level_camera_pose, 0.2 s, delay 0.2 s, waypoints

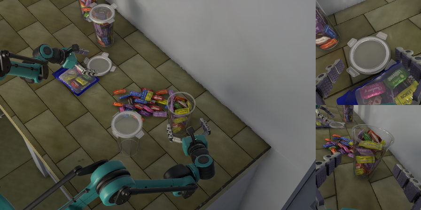R 128 1402 884, -20 36 91, 98 0 22, 116. L -272 1511 1275, 71 61 34, 43 -1 -90, 116. Camera 1549, 1 82 57, 100 -2 0
R532850471480536591598500522116 L432878569571561534543499410116

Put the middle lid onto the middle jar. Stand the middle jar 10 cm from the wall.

R530855482480536591598500522116 L434883570572561532541500409116
